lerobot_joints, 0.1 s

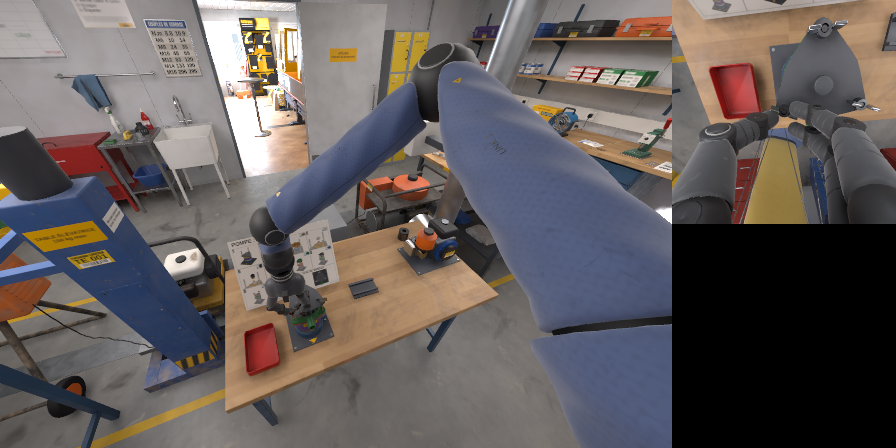R joints 109 -2 -122 117 -53 3 -78, 524 150 212, 0 0 -100, 22 -98 0, 12, tips 0 -18 176, 15 16 178, -15 17 178. Torso joints 877. Base. Camera 143 -1 883, 77 1 -63, 2 -100 0
{"j1.pos": 108.7, "j2.pos": -2.0, "j3.pos": -121.7, "j4.pos": 116.8, "j5.pos": -53.4, "j6.pos": 3.0, "j7.pos": -78.0, "grip.pos": 8, "thumb_x.pos": 0.0, "thumb_y.pos": -18.4, "thumb_z.pos": 176.5, "index_x.pos": 15.2, "index_y.pos": 16.3, "index_z.pos": 177.9, "middle_x.pos": -15.2, "middle_y.pos": 16.7, "middle_z.pos": 178.0, "t1.pos": 877.0, "forward.pos": 0.0, "left.pos": 0.0, "turn_left.pos": 0.0}

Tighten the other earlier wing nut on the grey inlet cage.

{"j1.pos": 107.2, "j2.pos": -1.5, "j3.pos": -120.0, "j4.pos": 116.3, "j5.pos": -56.1, "j6.pos": 2.9, "j7.pos": -61.9, "grip.pos": 8, "thumb_x.pos": 0.0, "thumb_y.pos": -17.6, "thumb_z.pos": 176.5, "index_x.pos": 15.2, "index_y.pos": 16.2, "index_z.pos": 178.0, "middle_x.pos": -15.2, "middle_y.pos": 16.8, "middle_z.pos": 178.4, "t1.pos": 877.0, "forward.pos": 0.0, "left.pos": 0.0, "turn_left.pos": 0.0}
